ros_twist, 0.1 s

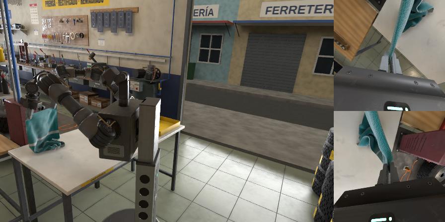R 659 -217 283, 28 1 -96, 96 2 28, 7. L 654 29 284, 28 0 -96, -96 -2 -28, 7. Base. Camera -328 1151 757, 10 -95 -29, -99 -12 7

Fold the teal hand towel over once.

right_twist: {linear: {x: -0.052, y: -0.014, z: 0.135}, angular: {x: -0.02, y: -0.12, z: -0.03}}
right_gripper: {position: 0.008}
left_twist: {linear: {x: -0.043, y: 0.005, z: 0.132}, angular: {x: -0.02, y: -0.14, z: -0.04}}
left_gripper: {position: 0.008}
cmd_vel: {linear: {x: 0.000, y: 0.000}, angular: {z: 0.00}}
